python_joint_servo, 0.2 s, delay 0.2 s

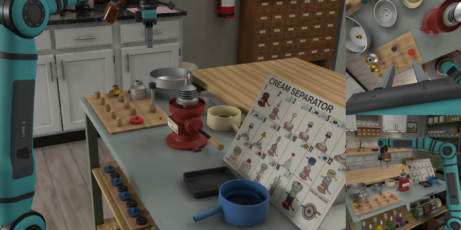R joints -43 7 84 0 90 -132, 544 456 300, 0 0 -100, -7 -100 0, 46. Base. Camera 255 -1056 646, 22 90 -38, 97 -24 0
arm.servo_j([-0.758, 0.115, 1.463, -0.003, 1.562, -2.310])
arm.gripper.move(0.046)
base.move(0.000, 0.000, 0.000)

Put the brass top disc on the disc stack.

arm.servo_j([-0.895, 0.199, 1.441, 0.004, 1.497, -2.176])
